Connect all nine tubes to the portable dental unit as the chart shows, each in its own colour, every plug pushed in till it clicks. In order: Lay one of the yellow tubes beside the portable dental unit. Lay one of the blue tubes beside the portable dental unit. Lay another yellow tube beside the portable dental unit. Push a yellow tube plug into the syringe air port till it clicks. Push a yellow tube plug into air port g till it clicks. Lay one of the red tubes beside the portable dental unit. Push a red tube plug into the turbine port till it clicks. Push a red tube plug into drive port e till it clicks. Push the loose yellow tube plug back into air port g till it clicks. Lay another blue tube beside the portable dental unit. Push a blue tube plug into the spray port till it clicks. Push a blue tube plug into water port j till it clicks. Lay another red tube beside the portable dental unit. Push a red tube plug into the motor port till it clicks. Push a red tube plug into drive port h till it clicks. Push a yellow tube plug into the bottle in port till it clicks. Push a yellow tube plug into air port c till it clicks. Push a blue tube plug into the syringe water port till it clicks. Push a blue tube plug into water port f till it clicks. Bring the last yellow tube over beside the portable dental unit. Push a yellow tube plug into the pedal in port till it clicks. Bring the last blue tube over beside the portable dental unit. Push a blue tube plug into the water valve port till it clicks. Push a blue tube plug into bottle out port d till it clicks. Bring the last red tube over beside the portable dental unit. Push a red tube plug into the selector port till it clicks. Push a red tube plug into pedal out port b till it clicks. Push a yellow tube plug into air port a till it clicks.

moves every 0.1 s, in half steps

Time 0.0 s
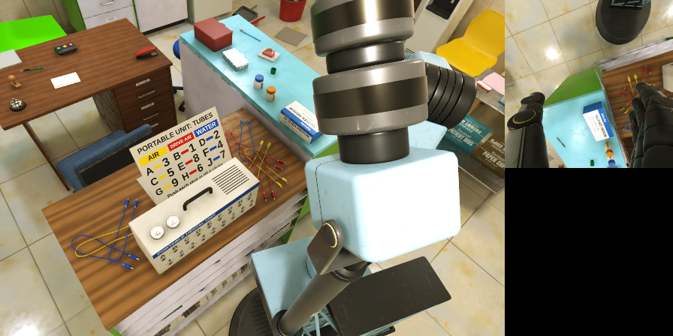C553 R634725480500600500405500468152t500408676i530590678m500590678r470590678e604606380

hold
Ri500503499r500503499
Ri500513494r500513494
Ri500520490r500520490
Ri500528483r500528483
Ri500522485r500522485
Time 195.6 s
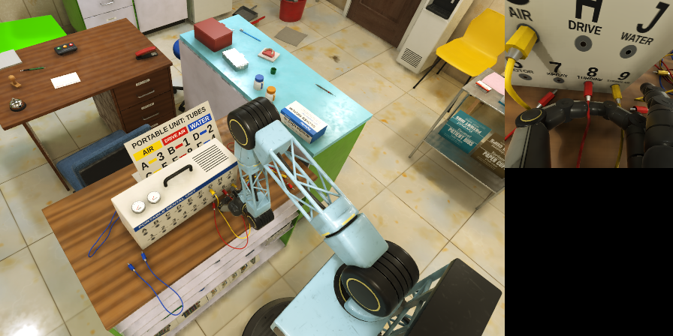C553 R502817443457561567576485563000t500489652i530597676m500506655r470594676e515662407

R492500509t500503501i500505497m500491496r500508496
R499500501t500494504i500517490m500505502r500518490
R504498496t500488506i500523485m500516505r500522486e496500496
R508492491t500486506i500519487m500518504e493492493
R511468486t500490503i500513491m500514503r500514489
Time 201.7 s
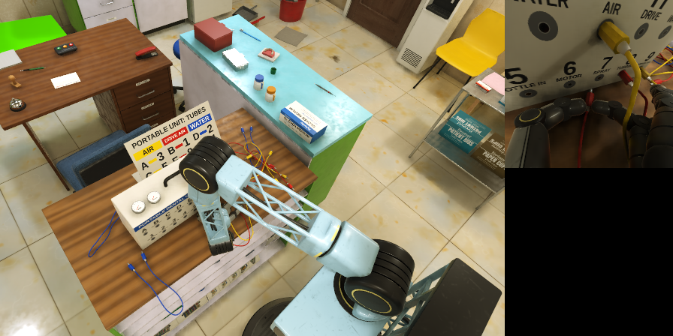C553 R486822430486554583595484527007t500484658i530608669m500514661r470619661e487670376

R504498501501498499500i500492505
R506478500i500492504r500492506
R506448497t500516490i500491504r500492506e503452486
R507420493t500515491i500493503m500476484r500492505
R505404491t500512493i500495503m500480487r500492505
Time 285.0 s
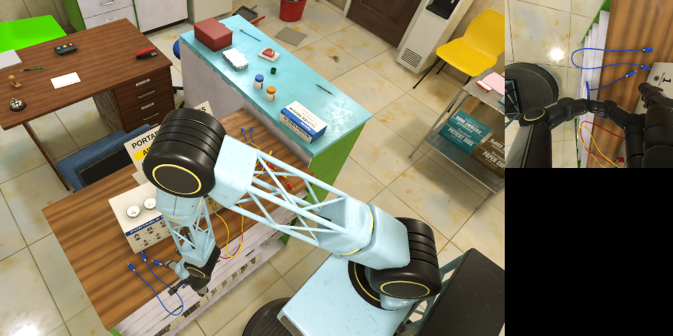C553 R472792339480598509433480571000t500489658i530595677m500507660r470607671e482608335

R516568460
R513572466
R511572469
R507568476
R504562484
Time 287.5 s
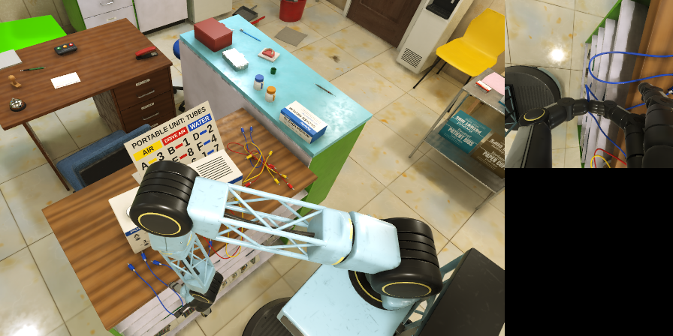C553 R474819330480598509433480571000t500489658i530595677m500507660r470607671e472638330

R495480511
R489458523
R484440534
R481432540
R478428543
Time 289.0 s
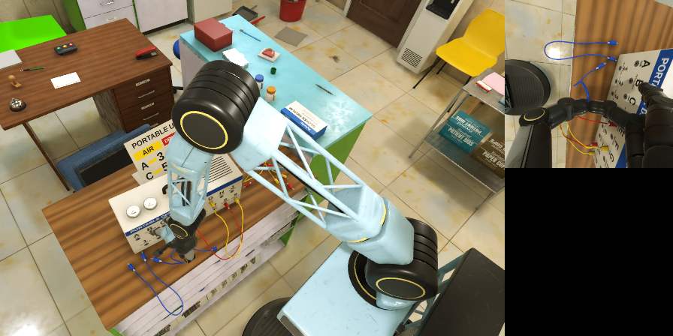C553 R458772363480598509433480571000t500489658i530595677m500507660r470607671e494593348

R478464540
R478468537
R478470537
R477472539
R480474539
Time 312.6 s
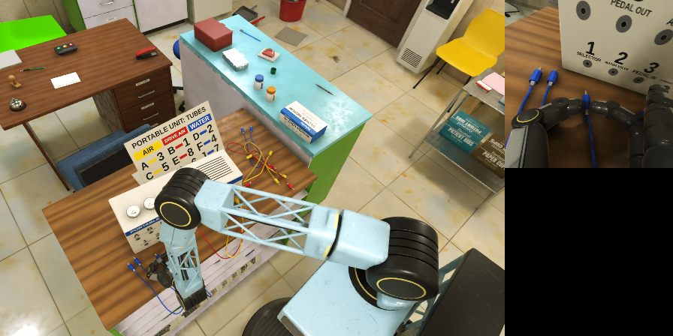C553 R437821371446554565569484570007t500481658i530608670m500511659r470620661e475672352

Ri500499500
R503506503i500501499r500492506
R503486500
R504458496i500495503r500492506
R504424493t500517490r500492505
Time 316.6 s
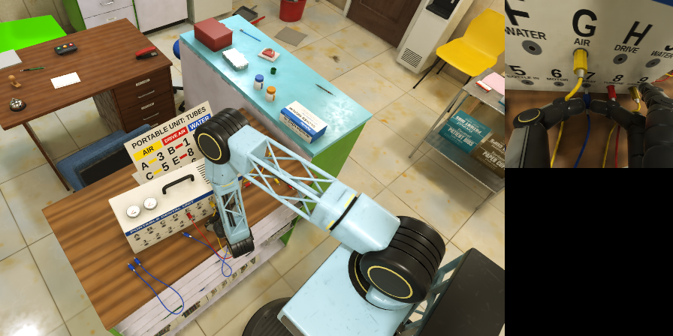C553 R493813417473563572587484546006t500482659i530595676m500511661r470594677e496659392

R493498507493504496500
hold
R500500503499500499500
hold
hold
R500500503
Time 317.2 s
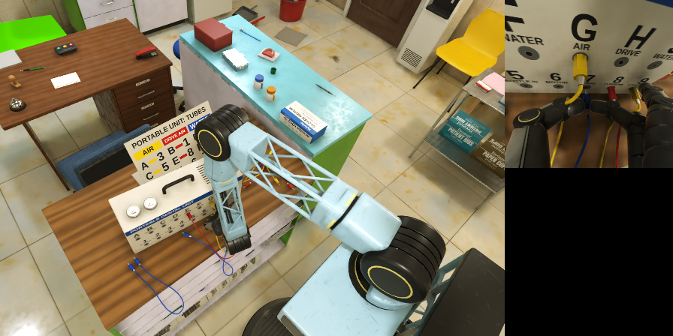C553 R493813418475565571588484545006t500482659i530595676m500511661r470594677e496656392

R499500504
R499500504
hold
hold
R499500504499498499500
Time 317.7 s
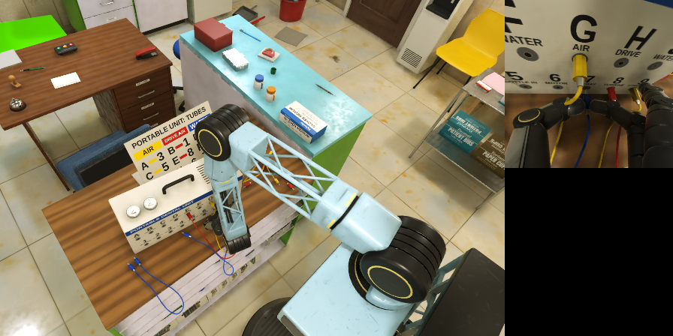C553 R493813418475566571588484545006t500482659i530595676m500511661r470594677e496656392

R497500506
R496500507
R495500509
R493500510500500500500
R493500510500502500500
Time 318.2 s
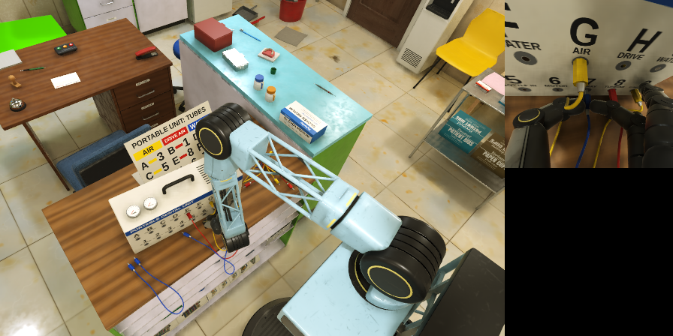C553 R492813419476567571588485544006t500482659i530595676m500511661r470595676e496655392

R492500511503502500500
R492500511503502500500
hold
hold
R497498509
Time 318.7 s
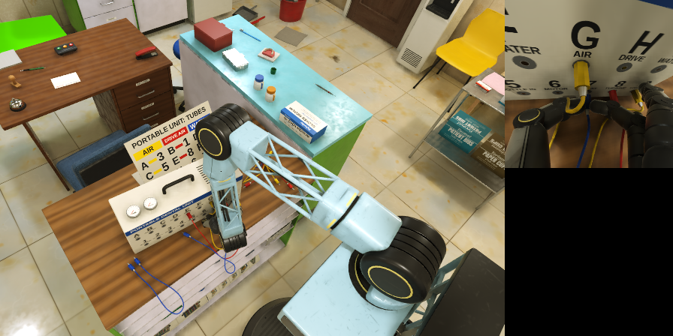C553 R491813420478566572589484542006t500482659i530595676m500511661r470595676e496655392

hold
R499500504
R501500501
Rt500513492i500508496m500481488r500507496
Rt500505496i500517491m500495495r500517491
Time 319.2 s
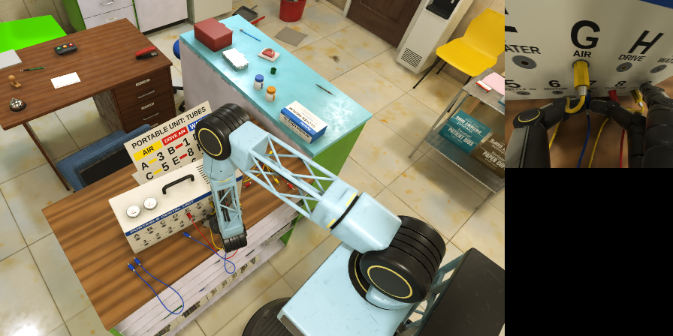C553 R491813420477566572589485542006t500482659i530599675m500511661r470598675e496656392

Rt500500499i500521487m500505499r500522486
Rt500499499i500518488m500506499r500522485
Ri500514489m500506500r500520484
Rt500498500i500510492r500513489
Rt500498500m500501500r500505496
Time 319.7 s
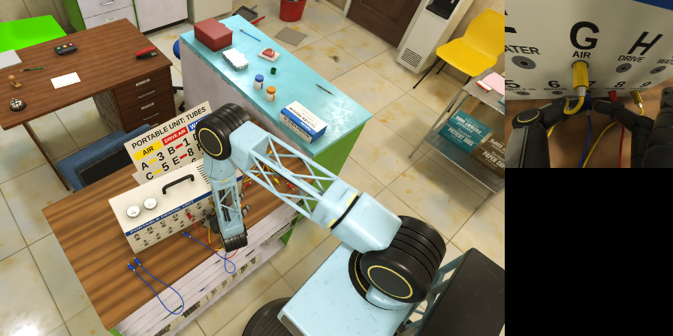C553 R491813420477566572589484543013t500481658i530624658m500518660r470626655e496656392

R501500499
R506500494501496501500r500498502
R508500489504492501500
R510500484507488504500
R508502483507488504500t500501500
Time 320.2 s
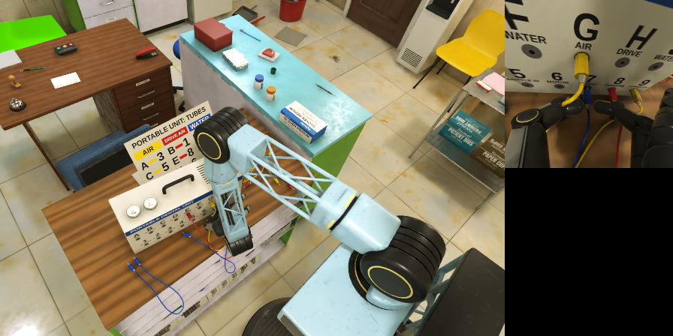C553 R493813417471563572586484548014t500480658i530625657m500518660r470624657e495658391

R508506486506490503500
R507510490503492503500
R507516496
R504518501501500501500
hold
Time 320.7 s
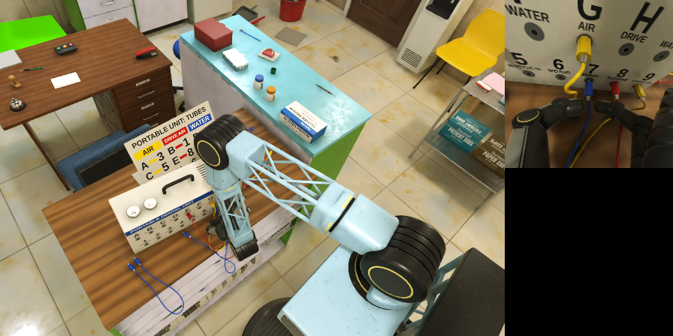C553 R494817416467561572584484551013t500481658i530625657m500518660r470624657e495664391

hold
Rm500499500
Rt500503500m500497500
Rt500501500i500499501m500497499
Rt500506497i500497503m500490495r500495504
Rt500502500i500499500m500498500r500501500
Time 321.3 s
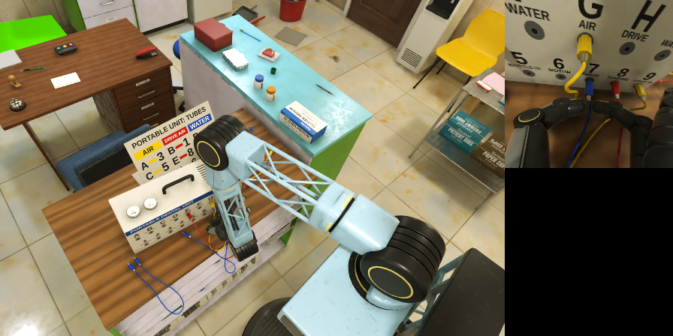C553 R494817416467561572584484551007t500483657i530624658m500513659r470623658e495665391

Rt500503499i500499501m500495498r500499501
Rt500499501i500502498m500502502r500503498
Rt500500501i500501499m500499500r500501500
Rt500502499i500496503m500496499r500494505
R499500504t500503499i500493506m500494498r500492507
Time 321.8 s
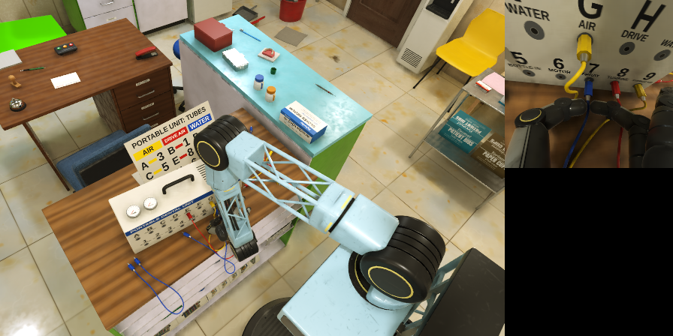C553 R494817416467561572584484551002t500485657i530620661m500511658r470623659e495665391

R495500509t500499501i500505496m500503502r500503497
R492500511t500499501m500502502r500507494
R493498513t500504498i500506495m500494497r500505495
R495496511t500506497i500499501m500489495r500499501
R492496514t500506497i500496504m500489494r500496504
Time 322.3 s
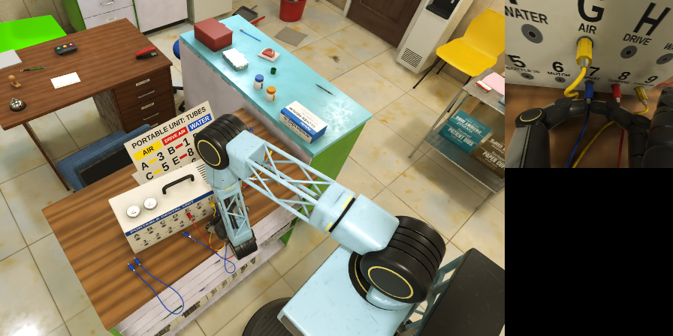C553 R493816417467561572584484552001t500486656i530622659m500510659r470622659e495664391

R492498517t500506498i500495504r500492506
R489500520t500507497i500496503m500489494r500495504
R489500520i500495504r500494504
Ri500494504m500488493r500494504
Rt500508497m500487493r500494504
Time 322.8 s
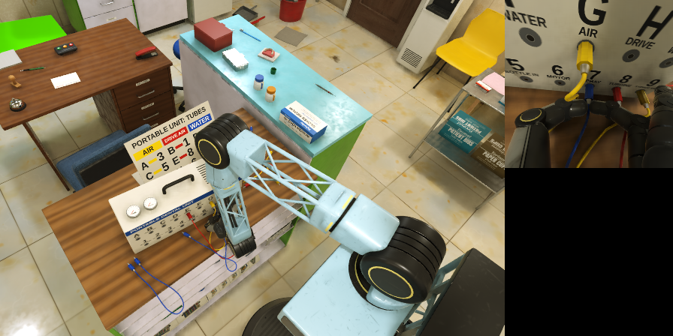C553 R492817418467561572584484552000t500486656i530614666m500510658r470612667e496664391

Ri500497502r500494504
Ri500495503m500486492r500494504
R495500511t500507497i500497502m500488493r500497501
R497500506t500500499i500505497m500498498r500507495
R503500497t500492502i500514490m500509501r500516489e494504492
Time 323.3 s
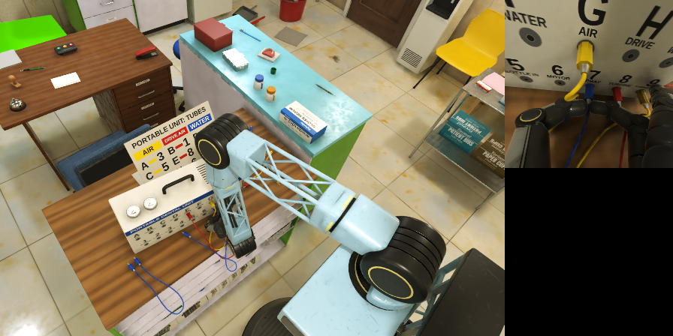C553 R492817418467561572584484552000t500486656i530610668m500510658r470607670e496664391

R511498486t500489502i500513490m500513502r500517487
R519490471t500489503i500507494m500513502
R526478461t500494501i500505496
R529462458r500505496
R525442460m500501500r500505496
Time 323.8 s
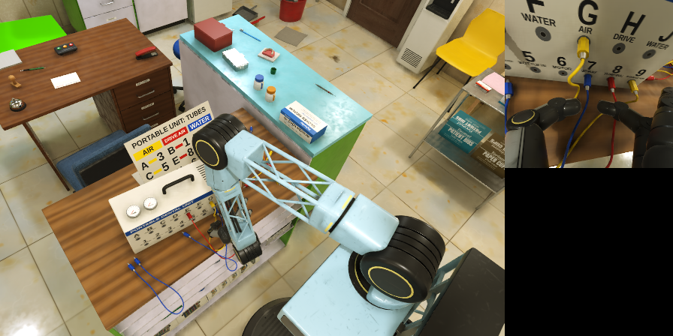C553 R498812411467561572584484552025t500475657i530623658m500524660r470620661e494662389

R516426466m500499500
R507414470e493422485
R497408475e494410480
R487406473e498404479
R467424465499504499500e497412472
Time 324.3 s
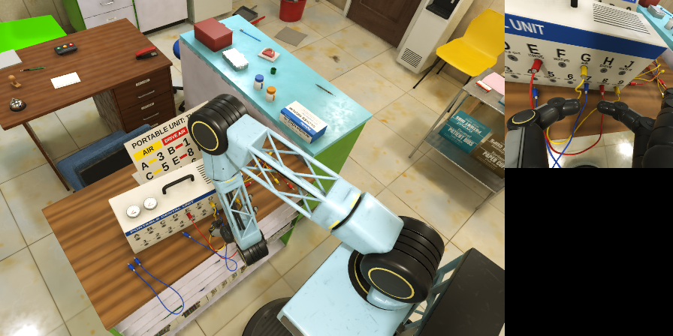C553 R499789402467561572584484552025t500475657i530625657m500523660r470624657e493640386

R440456453494506497500e488432458
R421482444493506496500
R413496441493506496500
R415500444493508496500
R420500445491508495500
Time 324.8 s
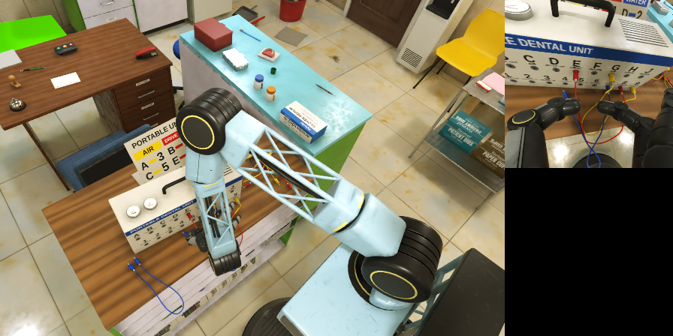C553 R479783387473566570587485547024t500475658i530625657m500523660r470624657e489628374

R430498452493506496500
R448498464494504497500
R470500479
R486500492499500499500
hold
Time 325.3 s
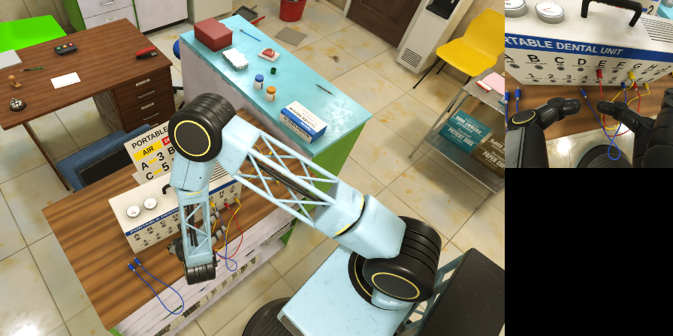C553 R467783379478570568588484545024t500475658i530625657m500523660r470624657e486626367

R499500499
hold
hold
hold
R484510490503498503500t500497500m500503500
R464524479509496505500
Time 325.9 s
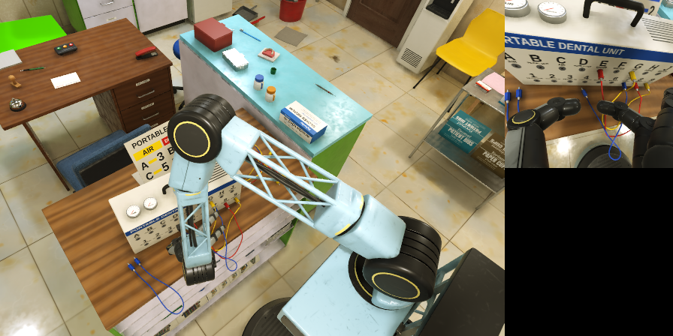C553 R465784378477569569588484546025t500475657i530625657m500523660r470624657e485627366

R444538469513494507500
R430546463517494508500
R429554465519492510500
R433562469517492508500
R449570487511494505500
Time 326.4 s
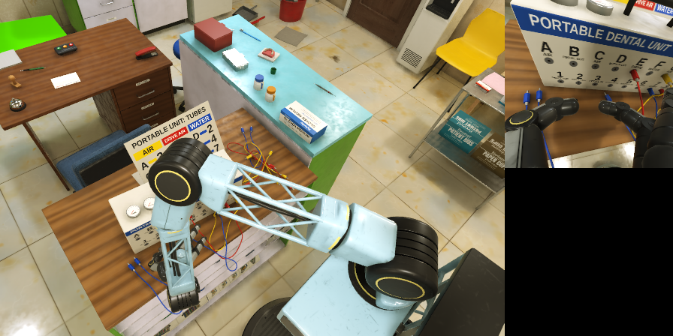C553 R447797369469557576586483548030t500472658i530625657m500526660r470624657e475648351

R466574506507496504500
R488570524
R506558531
R525538538
R536518540
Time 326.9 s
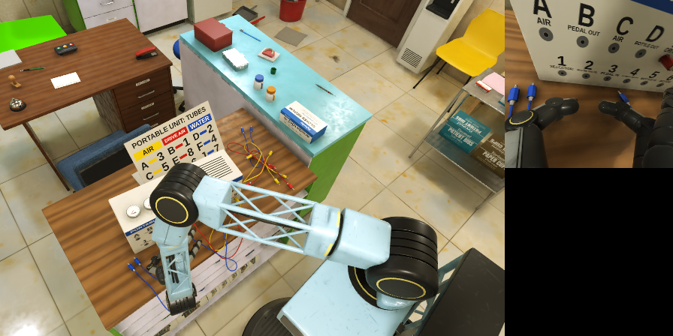C553 R445813375467553578586483548030t500472658i530625657m500526660r470624657e474666351

R545506540
R546502539
R546502539
R545502537
R542500535
